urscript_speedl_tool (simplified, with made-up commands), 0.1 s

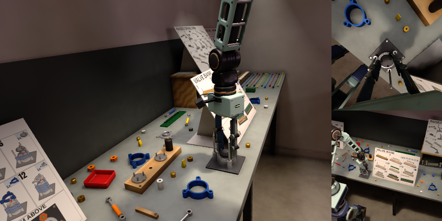R 154 355 626, -1 100 0, -49 -1 87, 44. Base. Camera 411, -4 31 95, 99 12 0

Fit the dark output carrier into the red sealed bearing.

speedl(in_tool([0.000, 0.000, 0.000, 0.00, 0.00, 0.00]), a=5)
rq_move(147)
set_base([0.000, 0.000, 0.00])
